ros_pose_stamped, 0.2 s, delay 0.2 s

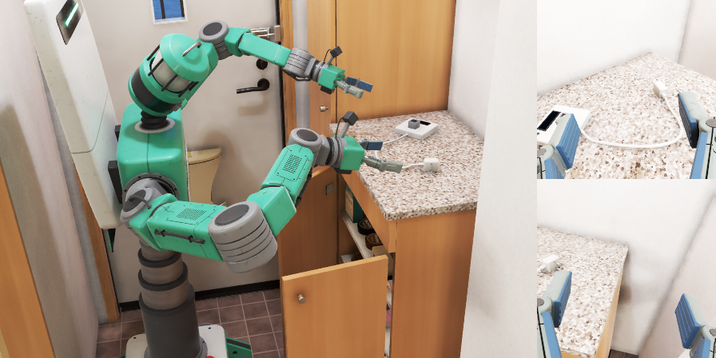R 580 -257 1136, 95 15 -26, 13 -99 -7, 94. L 640 172 1135, 79 -54 -29, -52 -84 17, 90. Base. Camera 159 -1552 1805, 9 88 -47, 99 -14 -6
right_pose: {position: {x: 0.5798, y: -0.2568, z: 1.1362}, orientation: {x: -0.793, y: -0.032, z: -0.604, w: 0.068}}
right_gripper: {position: 0.0937}
left_pose: {position: {x: 0.6404, y: 0.1716, z: 1.1353}, orientation: {x: 0.785, y: -0.171, z: 0.551, w: 0.227}}
left_gripper: {position: 0.0896}
base: {forward: 0.0000, left: 0.0000, turn_left: 0.000}

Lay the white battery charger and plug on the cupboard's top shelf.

right_pose: {position: {x: 0.6331, y: -0.1876, z: 1.1036}, orientation: {x: -0.805, y: 0.010, z: -0.593, w: 0.021}}
right_gripper: {position: 0.0857}
left_pose: {position: {x: 0.6912, y: 0.1856, z: 1.1068}, orientation: {x: 0.799, y: -0.069, z: 0.584, w: 0.128}}
left_gripper: {position: 0.0796}
base: {forward: -0.0001, left: -0.0002, turn_left: 0.000}
